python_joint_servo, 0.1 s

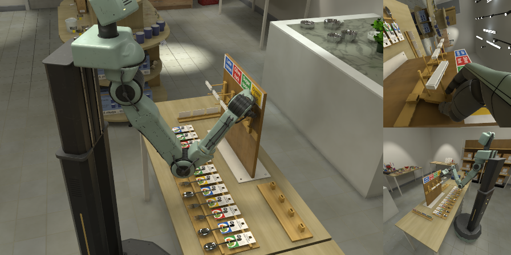R joints -12 24 125 59 -100 -75, 534 297 358, 53 47 -71, -43 87 25, 7, tips 20 39 148, 22 75 150, 8 54 76, -14 51 67. Torso joints 671. Base. Camera 495 -1131 1201, -13 82 -55, 98 17 2
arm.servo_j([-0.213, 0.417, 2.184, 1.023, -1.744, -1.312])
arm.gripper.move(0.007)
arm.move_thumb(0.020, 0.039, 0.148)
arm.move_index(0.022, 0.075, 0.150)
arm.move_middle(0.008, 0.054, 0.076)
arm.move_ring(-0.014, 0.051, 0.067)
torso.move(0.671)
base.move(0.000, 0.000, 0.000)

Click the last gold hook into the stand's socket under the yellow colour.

arm.servo_j([-0.213, 0.411, 2.183, 1.019, -1.737, -1.326])
arm.gripper.move(0.000)
arm.move_thumb(0.027, 0.080, 0.128)
arm.move_index(0.029, 0.035, 0.129)
arm.move_middle(0.008, 0.053, 0.076)
arm.move_ring(-0.014, 0.051, 0.068)
